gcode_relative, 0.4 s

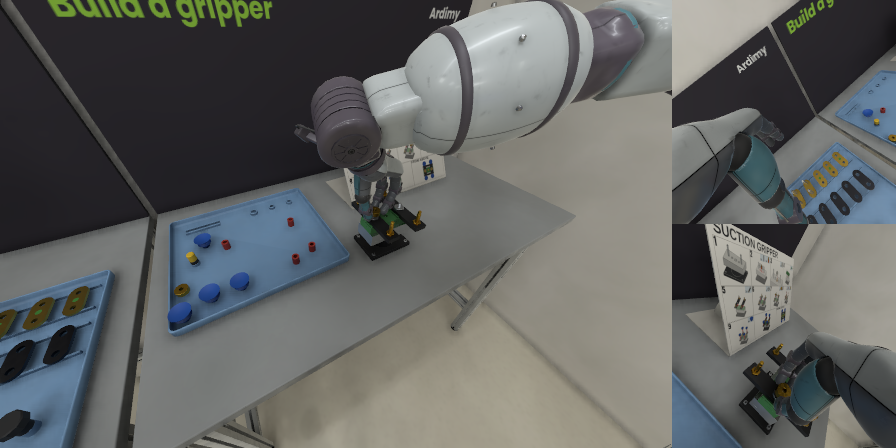R 605 -209 128, 3 -3 -100, 47 -88 4, 19, tips 20 38 153, 34 77 154, 9 78 154. L 505 548 357, 0 0 -100, -100 0 0, 119, tips 21 14 152, 30 -130 154, 6 -130 154. Base. Head -15 42. Camera 238 -21 441, 72 -19 -67, -26 -97 0

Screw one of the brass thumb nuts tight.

T1 G91 G1 X-0.9 Y-0.6 Z0.0 A0.1 B0.0 C27.0 S22.6
T1 M100 (thumb) 0.2 -4.7 -0.5
T1 M100 (index) 0.1 3.5 0.1
T1 M100 (middle) 0.0 4.0 0.2
